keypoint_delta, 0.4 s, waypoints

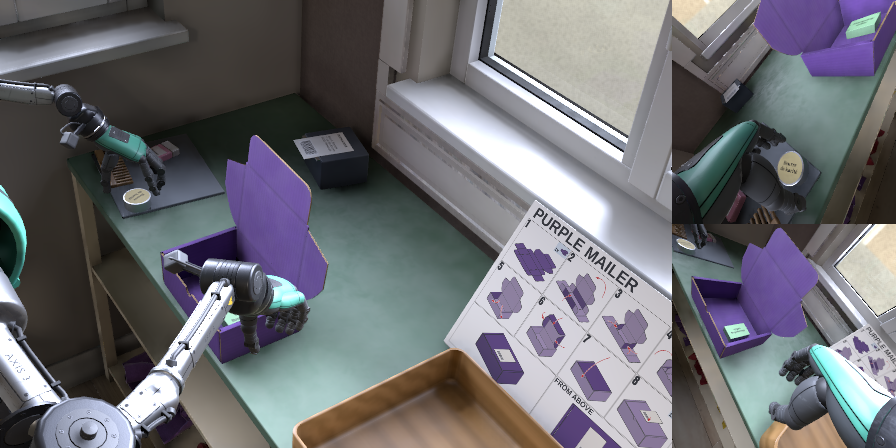R -62 950 926, 0 100 -1, 45 1 89, 40, tips 15 19 124, 21 74 125, 4 74 125, -13 75 122, -28 77 109. L -366 1083 1457, 1 100 -1, -100 1 -5, 85, tips 15 3 124, 21 -96 127, 4 -98 125, -13 -100 122, -27 -92 108. Base. Camera 1141, 3 62 78, 100 -5 0

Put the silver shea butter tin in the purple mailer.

R500500500498500496502500504t500500500i500501500m500500500l500500500 L499528501512499501489500499t500491500i500494498m500508500r500506500l500510501 B500500500
